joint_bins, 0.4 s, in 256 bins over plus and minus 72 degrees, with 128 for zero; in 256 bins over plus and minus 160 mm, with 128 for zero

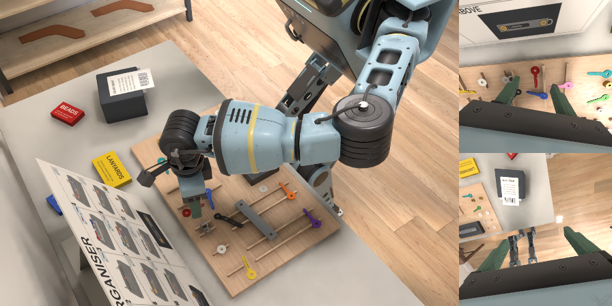R joints 161 48 -94 103 122 -108 59, 438 -249 339, 0 0 -100, 0 -100 0, 110. L joints 127 37 -101 83 95 -82 27, 597 234 52, 0 0 -100, -31 -95 0, 63. Torso joints 333. Base. Camera 800 732 860, -33 -54 -78, -84 55 -3

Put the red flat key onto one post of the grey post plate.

128 128 128 128 128 128 128 255 127 129 131 129 127 126 50 146 127 128 128 128
